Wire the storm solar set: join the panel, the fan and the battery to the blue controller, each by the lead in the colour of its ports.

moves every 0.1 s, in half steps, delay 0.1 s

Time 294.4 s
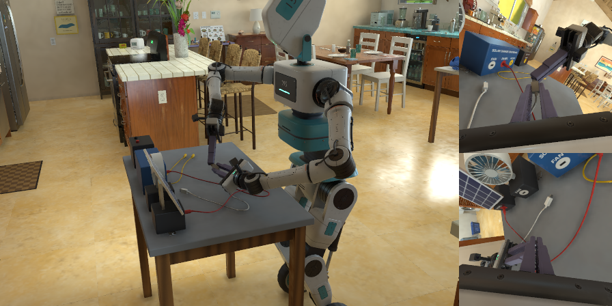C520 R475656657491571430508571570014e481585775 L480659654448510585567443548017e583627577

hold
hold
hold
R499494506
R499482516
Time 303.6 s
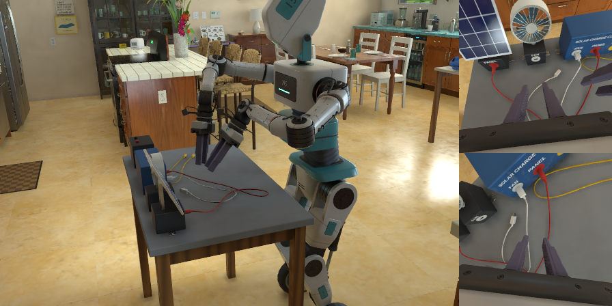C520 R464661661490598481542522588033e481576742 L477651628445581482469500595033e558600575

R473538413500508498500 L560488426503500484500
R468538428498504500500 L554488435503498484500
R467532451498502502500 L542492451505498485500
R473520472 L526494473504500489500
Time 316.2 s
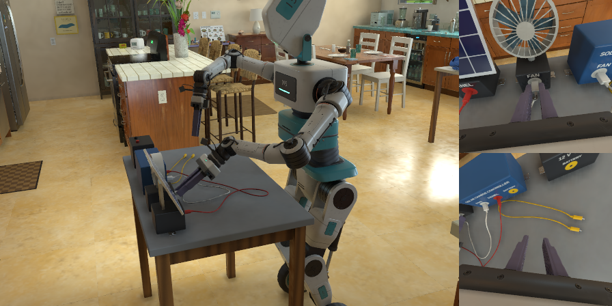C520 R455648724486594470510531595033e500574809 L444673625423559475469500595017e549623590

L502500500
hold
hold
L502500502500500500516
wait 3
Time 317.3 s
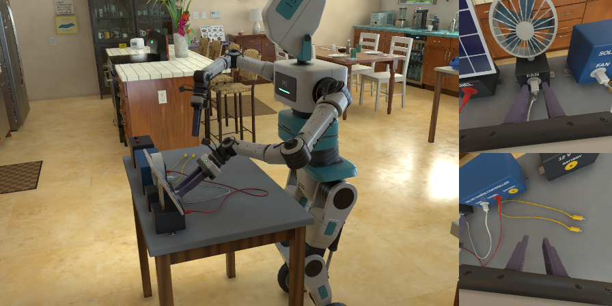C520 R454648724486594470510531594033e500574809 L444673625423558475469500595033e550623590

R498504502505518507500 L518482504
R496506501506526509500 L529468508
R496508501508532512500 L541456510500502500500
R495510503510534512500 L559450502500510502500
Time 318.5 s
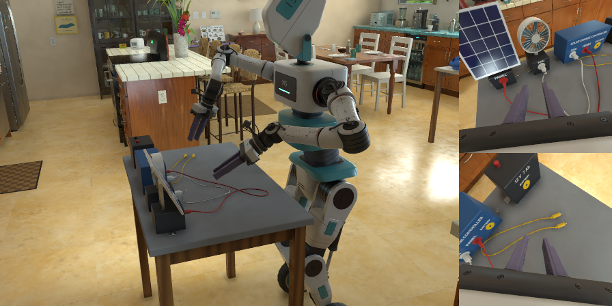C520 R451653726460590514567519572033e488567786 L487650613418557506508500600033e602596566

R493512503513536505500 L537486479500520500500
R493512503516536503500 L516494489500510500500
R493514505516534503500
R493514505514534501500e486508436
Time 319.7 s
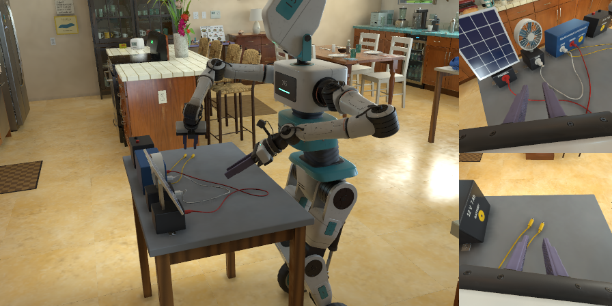C520 R447664731495576565600503504033e480581748 L492648610419557514517500599033e611591567

R496526518511530494500
R498528520509522496500
R498526520505514497500
R500516512
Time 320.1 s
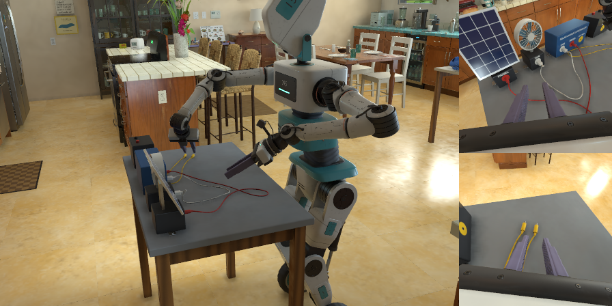C520 R447670735510571570599499486033e481590742 L492648610419557514517500599033e611591567

hold
hold
hold
R501508516
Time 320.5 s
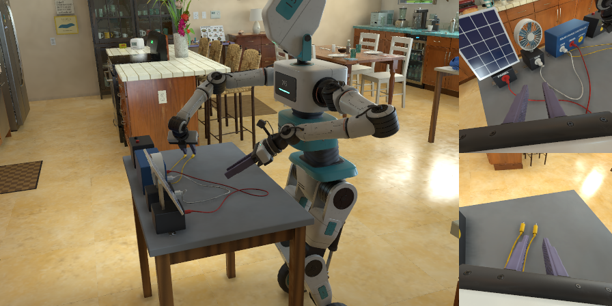C520 R447671736510571570599499486033e481591742 L492648610419557514517500599033e611591567

R504514531
R505520538
R504522540500500502500
R506528540
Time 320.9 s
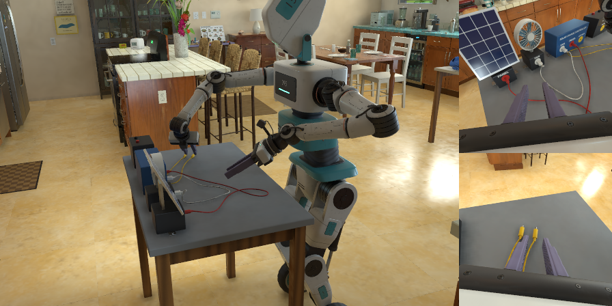C520 R448675743510571570599500486033e479591749 L492648610419557514517500599033e611591567

R505530536
R503524525
R502514513
R501506504
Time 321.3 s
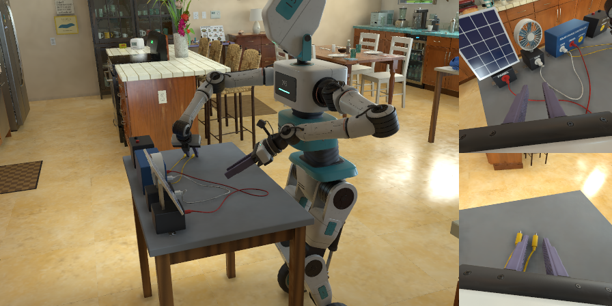C520 R448680749510571570599500486033e479592754 L492648610419557514517500599033e611591567

hold
R500502502500500500467
hold
hold
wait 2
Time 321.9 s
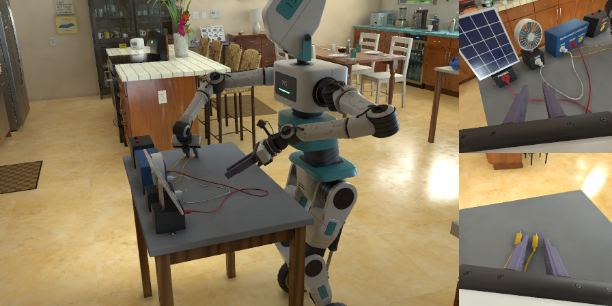C520 R449680749509571570599500486013e479592754 L492648610419557514517500599033e611591567

hold
hold
hold
R498486491500494500500
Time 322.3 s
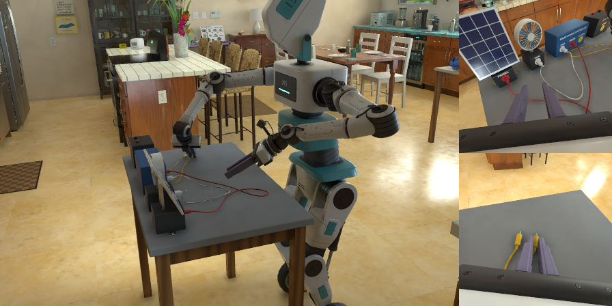C520 R448680749510571570599500486011e479592754 L492648610419557514517500599033e611591567

R495470483500488500500
R494464478500478500500
R494468478500468500500
R495470476500464500500
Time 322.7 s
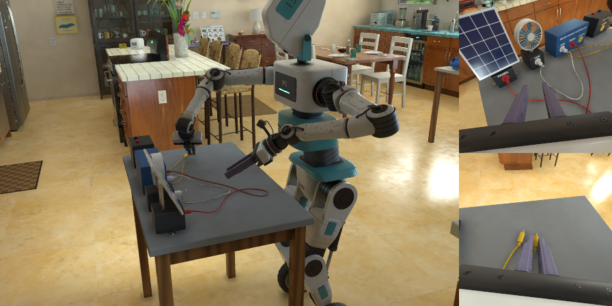C520 R447674745497571570600501503012e479586754 L492648610419557514517500599033e611591567

R495474474500464498500
R495478473500464498500
R495480473500464500500
R495482473500464500500e503470495
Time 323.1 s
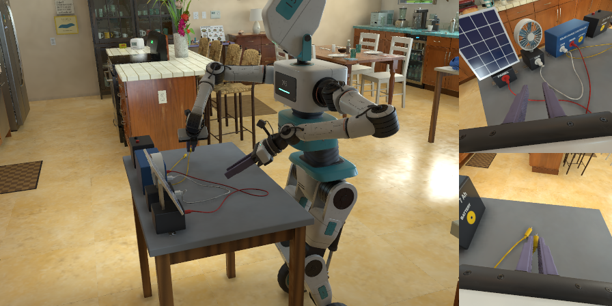C520 R446668739478571567595500531012e479580754 L492648610419557514517500599033e611591567

R498484471500464500500
R496486469500464500500
R496490469500464500500
R496492469500464500500e500500512
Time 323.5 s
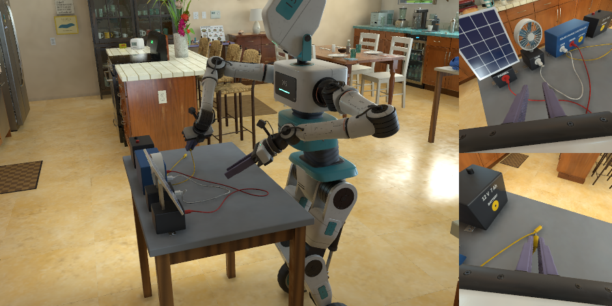C520 R445665732461571559583500556012e480575754 L492648610419557514517500599033e611591567

R494494468500464500500e498506518
R492496468500464500500
R493496466500464500500
R493498466500464500500e499506516
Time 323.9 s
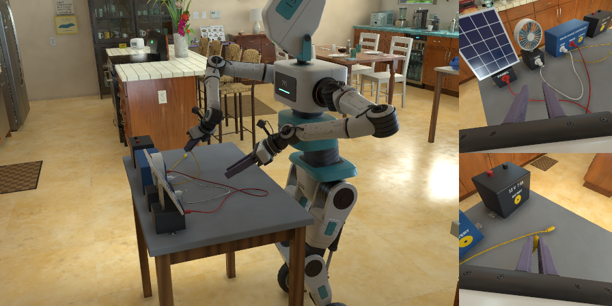C520 R444664725446571545564500577012e480574757 L492648610419557514517500599033e611591567

R492502468500464500500e498514520
R490504467500464500500
R491502465500464500500
R488504467498464500500
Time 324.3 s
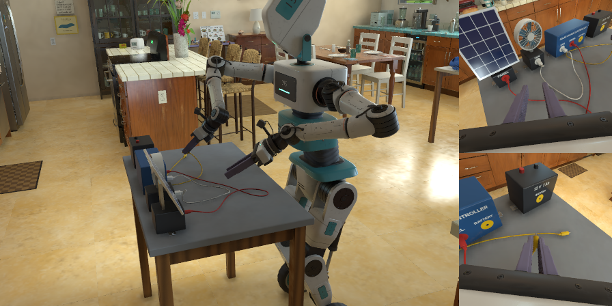C520 R442664717435571529541500591012e480575760 L492648610419557514517500599033e611591567

R488506469498464500500
R486508469500464500500
R486508467500464500500
R484508466500462500500e502510533
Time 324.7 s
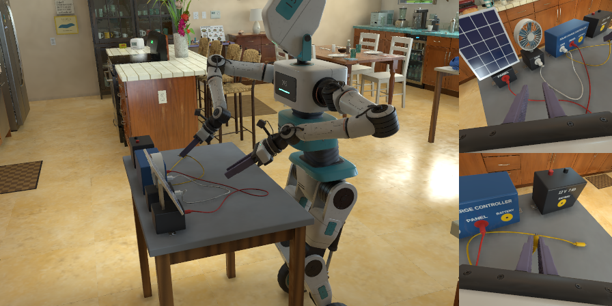C520 R439666710430571510514500599012e480575764 L492648610419557514517500599033e611591567

R482510470500462500500e502514539
R481512472498464500500e503518535
R479510471498464502500e504524540
R477510471498464502500e505526544
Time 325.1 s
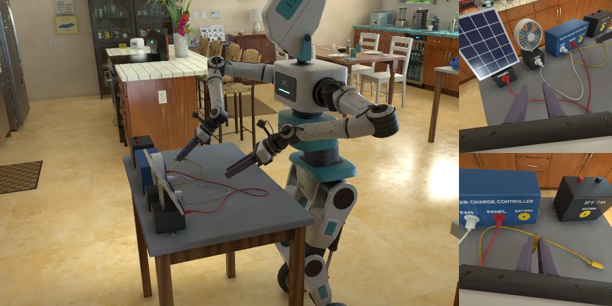C520 R435668704430571490486500599012e481579773 L492648610419557514517500599033e611591567

R475512472500466500500e506530540
R469512473500478500500
R466512475
R479506482500498500500
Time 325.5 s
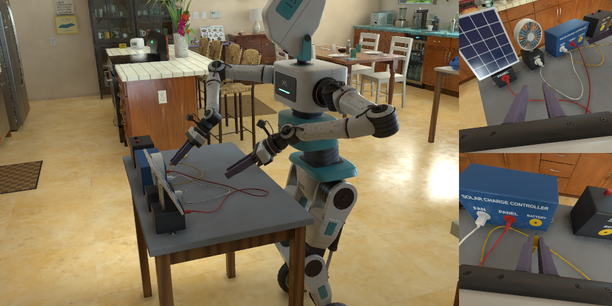C520 R427671697433571478469500595012e481584776 L492648610419557514517500599033e611591567

hold
R500500500
hold
hold
R496498499
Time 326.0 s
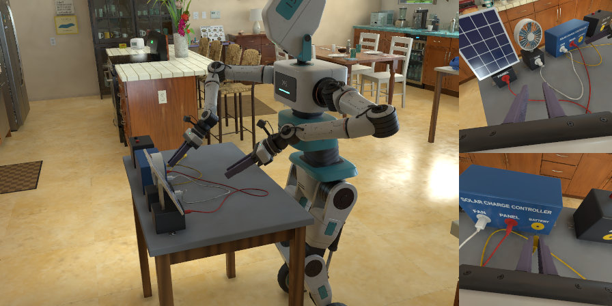C520 R427671697433571478469500595012e481584775 L492648610419557514517500599033e611591567

R492498498
R490496498
R490496498
R488496498
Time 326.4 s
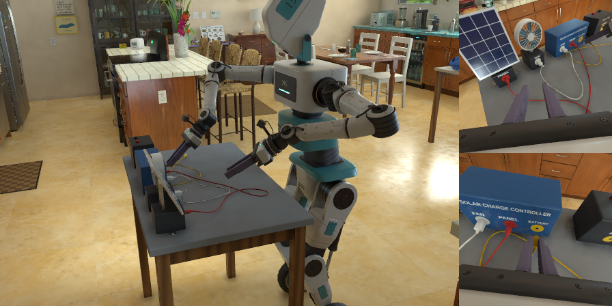C520 R425671696433571478469500595012e481584774 L492648610419557514517500599033e611591567

R488496498
R491498496
R493500496
R492504498
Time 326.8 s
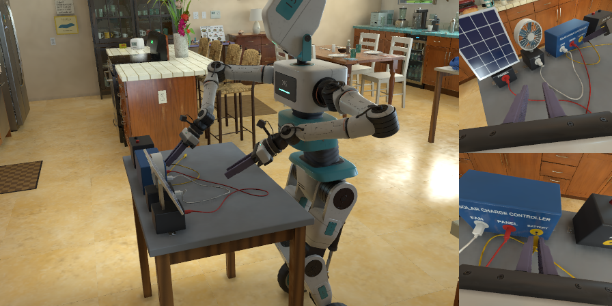C520 R423670696433571478469500595012e481583773 L492648610419557514517500599033e611591567

R492506498
R495506497
R495504497
R493500496
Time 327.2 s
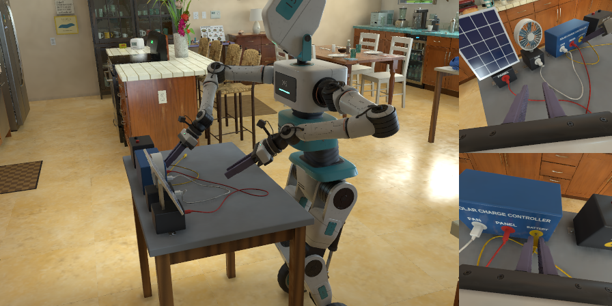C520 R422671695433571478469500595012e481584773 L492648610419557514517500599033e611591567

R489498496
R487496495
R483496494
R479496494e498498489
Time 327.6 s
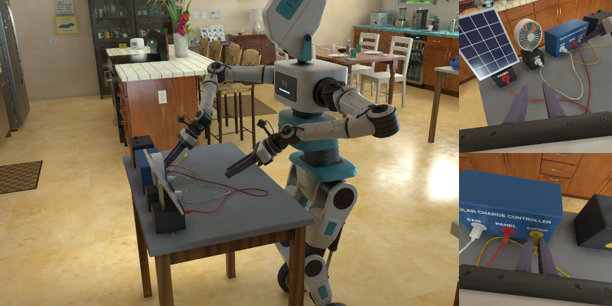C520 R421671695434572479469500595012e480584772 L492648610419557514517500599033e611591567

R477496493e498498489
R473496493e499498494
R469496492
R471496492
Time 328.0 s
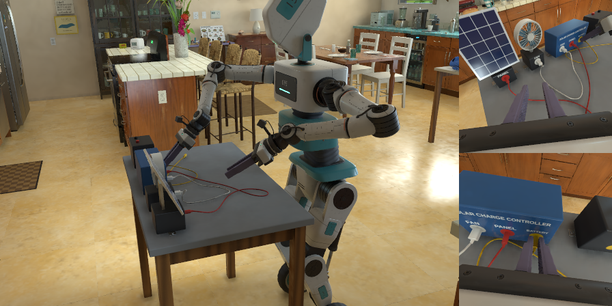C520 R420671695434572479469500595012e480583771 L492648610419557514517500599033e611591567

R467494489
R496504499500500500500
hold
hold
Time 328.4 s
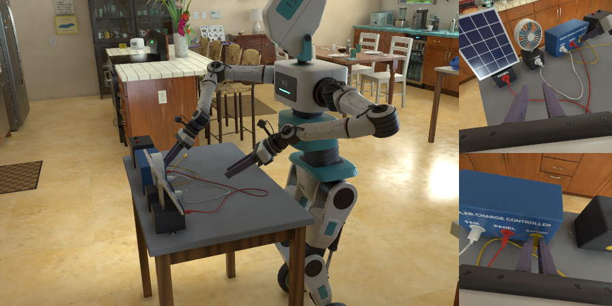C520 R420672695435573479469500595012e480583771 L492648610419557514517500599033e611591567

hold
hold
hold
R500504498
R502504500
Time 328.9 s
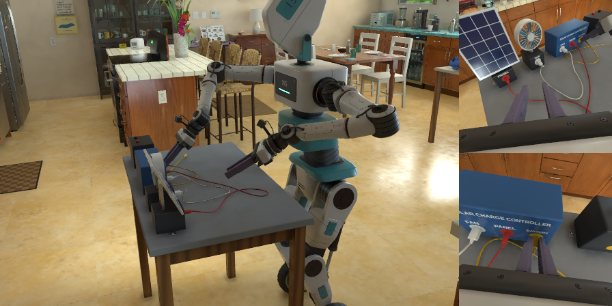C520 R420672695434573479469500595012e480583771 L492648610419557514517500599033e611591567

hold
hold
R504504501500500498522
hold
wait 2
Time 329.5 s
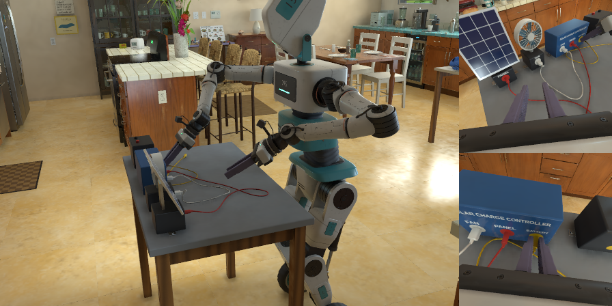C520 R420672695434572479469500595013e480583771 L492648610419557514517500599033e611591567

hold
hold
R502494500
R510484502
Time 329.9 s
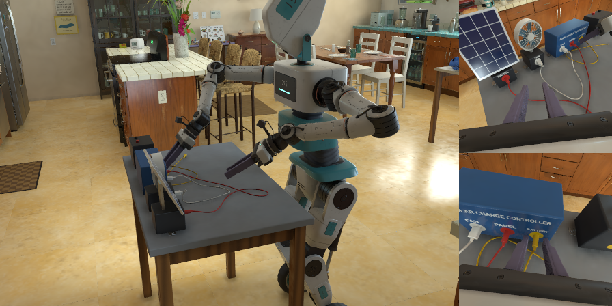C520 R421671695435573479469500595034e480583771 L492648610419557514517500599033e611591567

R519470506
R529456510e508466522
R528458512500508500500e506468511
R521472517500522500500e500486490
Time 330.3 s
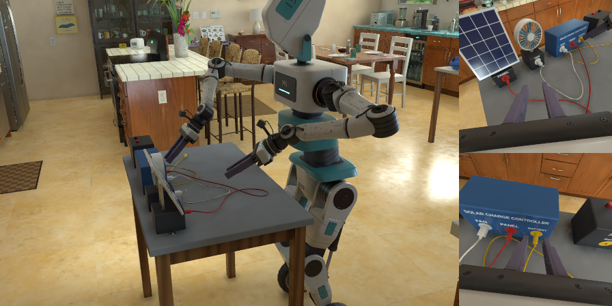C520 R426663697434573480471500596034e482578775 L492648610419557514517500599033e611591567

R515486517500532500500e496494479
R511488516502534500500
R511490516502536500500
R511492518500536500500
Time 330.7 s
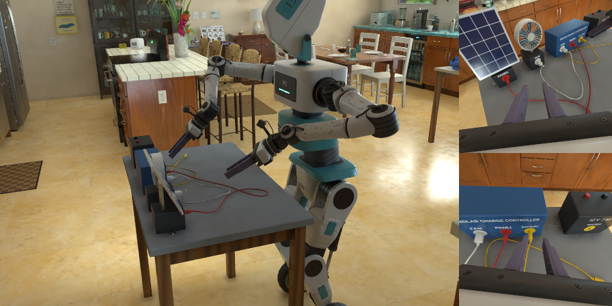C520 R429660701431573500500500600034e481577769 L492648610419557514517500599033e611591567

R510492520500536500500
R508494520502536500500
R507494518502536500500
R506496520500536500500e498500467
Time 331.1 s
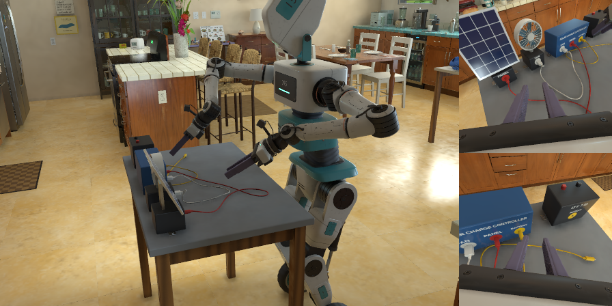C520 R431659705433573517524499597034e480578762 L492648610419557514517500599033e611591567

R508496522500536502500
R506498522502534502500
R506500520500534500500
R506500522500536500500
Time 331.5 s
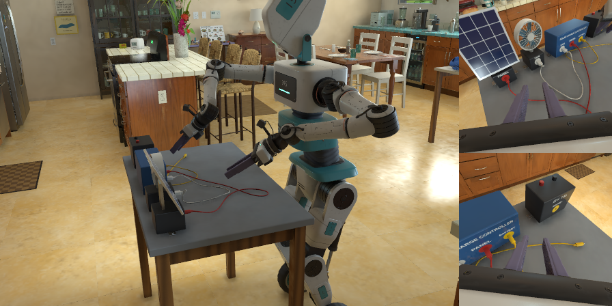C520 R432659710440572534549500587034e479580755 L492648610419557514517500599033e611591567

R504500521502536500500
R503502523502536500500
R503504523500536500500
R502504523500534500500
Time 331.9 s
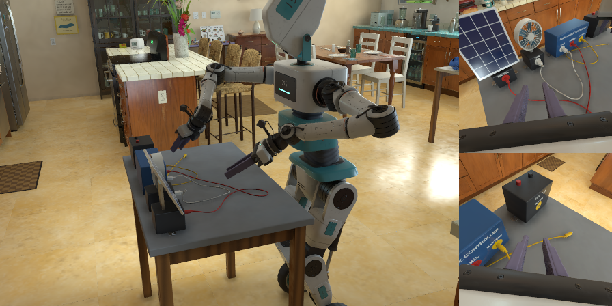C520 R433659715453572551573499568034e480583750 L492648610419557514517500599033e611591567

R503506523500534500500
R503508523502536500500
R503510523502536500500
R502510523500534500500
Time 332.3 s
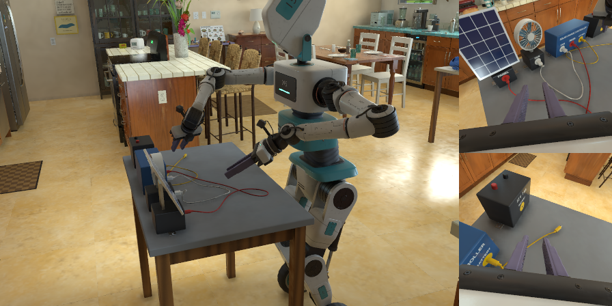C520 R434661720469571563589499545034e480587745 L492648610419557514517500599033e611591567

R501510525500534502500
R503512525502534502500
R503514525502534500500
R503514525500536500500
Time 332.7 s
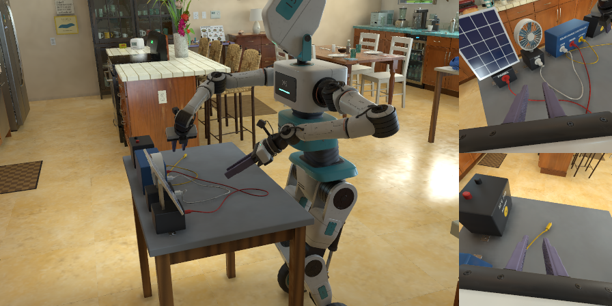C520 R434663725484571569597499523034e481592741 L492648610419557514517500599033e611591567

R503514525500536500500
R503516527500534500500
R503518525500534500500
R503518525502534500500
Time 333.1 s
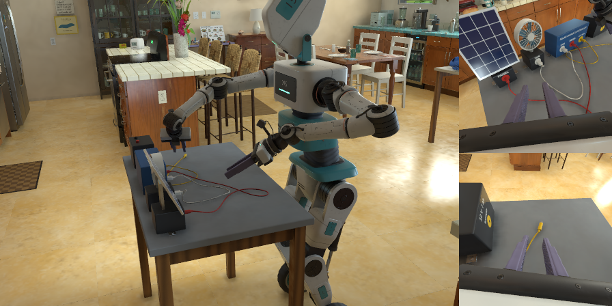C520 R435667731504571570600499496034e483598735 L492648610419557514517500599033e611591567

R505520526502528500500
R505522527502518502500
R503518523500508502500
hold
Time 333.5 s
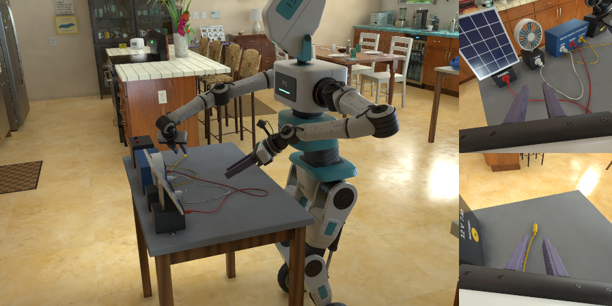C520 R437671737514570569598499481034e484602733 L492648610419557514517500599033e611591567

hold
hold
hold
R501506516500496500500
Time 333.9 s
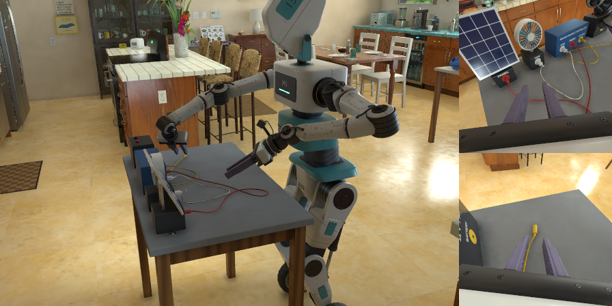C520 R436671737514571569598499481034e484602734 L492648610419557514517500599033e611591567

R504514531500494500500
R506518540500494500500
R506522540500494500500
R506526540
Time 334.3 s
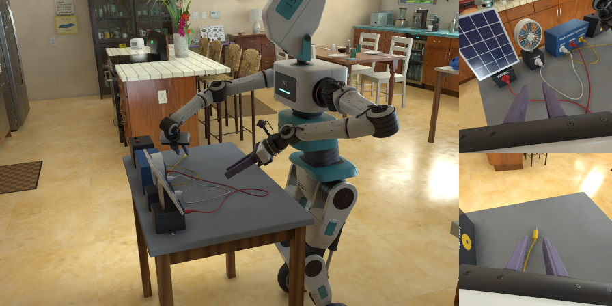C520 R438676746510570570599500486034e481601746 L492648610419557514517500599033e611591567

R507528536
R505524526500500500500
R503516515
R501508506
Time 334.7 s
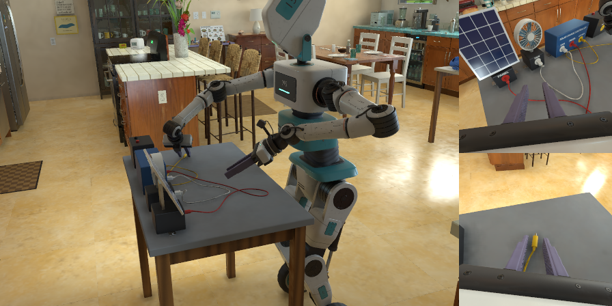C520 R439680751510571570599500486033e481602752 L492648610419557514517500599033e611591567

hold
R500500502500500500467
hold
hold
hold
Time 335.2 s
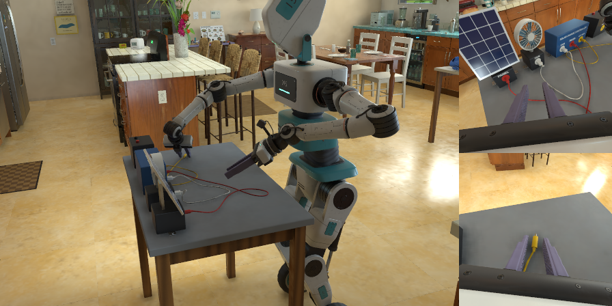C520 R439680751510571570599500486015e481602752 L492648610419557514517500599033e611591567

hold
hold
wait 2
R496484499500494500500
R492470498500488500500
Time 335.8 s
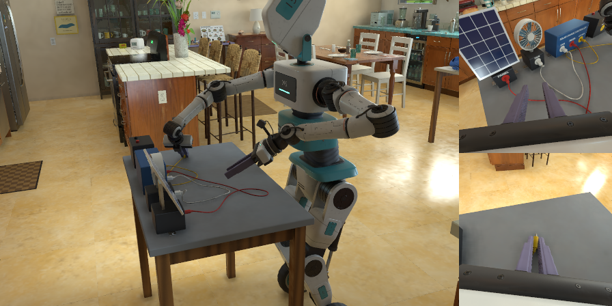C520 R438679751509570570599500488012e480601753 L492648610419557514517500599033e611591567

R492464498500478500500
R492468498500468500500
R492472498500464500500
R492474498500464498500e498462530
